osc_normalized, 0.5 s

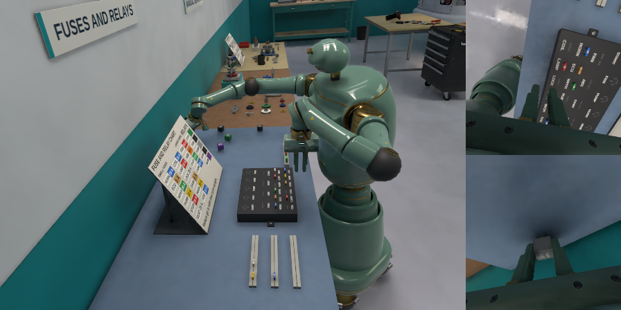R 743 -353 32, 36 -31 -88, 65 76 0, 27. L 373 300 152, 1 0 -100, 96 -26 1, 15. Base. Camera 724 1247 765, -11 -87 -48, -98 17 -8

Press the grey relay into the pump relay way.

[-0.004, 0.006, 0.094, 0.000, 0.000, 0.000, 1.00, 0.000, 0.000, 0.000, 0.000, 0.000, 0.000, 0.72, 0.000, 0.000, 0.000]
